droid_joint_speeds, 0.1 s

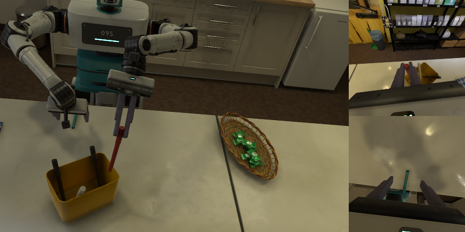R joints 105 13 -117 64 -44 100 -136, 433 -99 946, -53 0 -85, 0 -100 0, 96. L joints 114 14 -97 54 -99 61 -131, 760 93 1195, 77 -11 -63, -1 -99 16, 15. Torso joints 331. Camera 1456 103 1855, -76 14 -64, 6 99 15

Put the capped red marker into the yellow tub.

[-0.05, -0.03, 0.00, -0.04, -0.03, -0.02, -0.02, 0.25, -0.03, 0.03, -0.02, 0.07, -0.03, -0.03, 0.05, 0.96, -0.001]
